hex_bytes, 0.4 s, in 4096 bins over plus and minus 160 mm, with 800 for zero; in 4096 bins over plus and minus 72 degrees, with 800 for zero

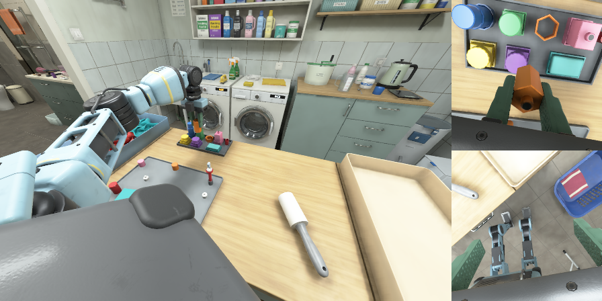R 328 131 -43, 0 100 0, 68 0 -73, 110. L -136 340 638, 1 100 -1, 91 -1 -42, 29. Base. Head 47 38. Camera 474, 0 62 79, 100 0 0

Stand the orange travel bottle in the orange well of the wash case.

800800800800800800000A9E8EF9C88067FE79EC96800800800800800
